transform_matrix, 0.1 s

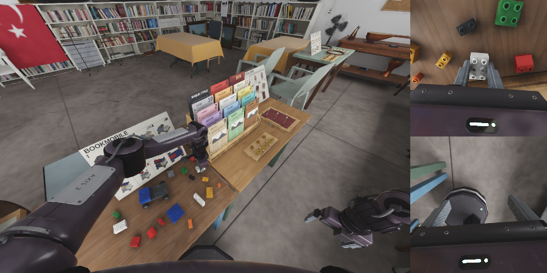R 237 -451 104, -1 0 -100, -63 -77 0, 110. L 553 26 33, 1 1 -100, 89 45 1, 30. Base. Head 0 46. Camera 136 -4 717, 70 0 -72, 0 -100 0
right matrix: 0.773 -0.634 -0.006 0.237 -0.634 -0.773 0.005 -0.451 -0.007 0.000 -1.000 0.104; gripper: 0.110
left matrix: -0.449 0.893 0.007 0.553 0.893 0.449 0.007 0.026 0.003 0.009 -1.000 0.033; gripper: 0.030
base: 0.000 0.000 0.000
head: -0.001 0.798

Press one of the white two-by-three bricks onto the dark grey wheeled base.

right matrix: 0.773 -0.634 -0.005 0.236 -0.634 -0.773 0.003 -0.451 -0.006 0.001 -1.000 0.104
left matrix: -0.441 0.898 -0.004 0.541 0.898 0.441 0.008 0.046 0.009 0.000 -1.000 0.058; gripper: 0.001
head: 0.001 0.800
